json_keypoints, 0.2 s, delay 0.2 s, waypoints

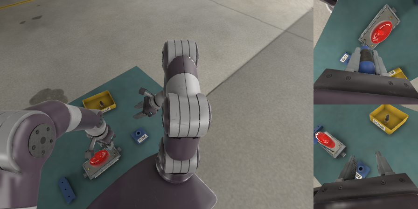R 385 -256 178, 51 52 -69, 72 -70 1, 50. L 331 -47 189, 1 3 -100, 87 49 3, 30. Base. Camera -5 -50 854, 43 -38 -82, -66 -75 0
{"right": {"points": [324.1, -318.3, 260.7, 360.0, -231.4, 178.3, 410.5, -280.5, 178.6]}, "left": {"points": [329.8, -51.2, 309.1, 352.7, -34.7, 189.8, 309.3, -59.3, 188.5]}, "base": [0.0, 0.0, 0.000]}

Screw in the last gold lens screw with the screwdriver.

{"right": {"points": [324.5, -318.7, 260.6, 360.3, -231.8, 178.1, 410.9, -280.8, 178.6]}, "left": {"points": [327.1, -49.7, 306.2, 351.1, -55.5, 187.0, 313.9, -38.6, 185.7]}, "base": [0.5, -0.4, 0.000]}
